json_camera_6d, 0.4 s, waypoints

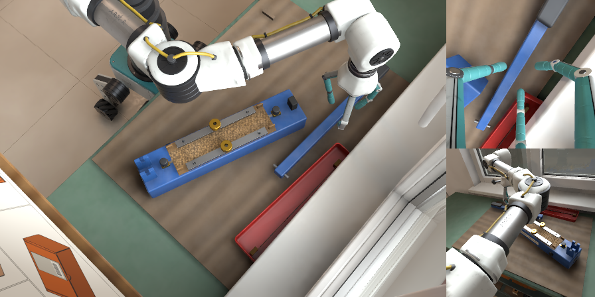R 290 -93 1162, 5 36 93, 71 65 -29, 57, tips 0 -35 199, 31 17 199, -30 17 200. Base. Camera 1136, -5 -36 -93
{"arm": {"position": [0.290, -0.093, 1.162], "rotation": [0.707, -0.672, 0.222, 0.706, 0.648, -0.285], "gripper": 0.057, "thumb": [0.000, -0.035, 0.199], "index": [0.031, 0.017, 0.199], "middle": [-0.030, 0.017, 0.200]}, "base": [0.000, 0.000, 0.000]}

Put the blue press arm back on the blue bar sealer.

{"arm": {"position": [0.293, -0.081, 1.200], "rotation": [0.746, -0.634, 0.205, 0.665, 0.687, -0.293], "gripper": 0.058, "thumb": [0.000, -0.035, 0.199], "index": [0.031, 0.017, 0.199], "middle": [-0.030, 0.018, 0.199]}, "base": [0.000, 0.000, 0.000]}
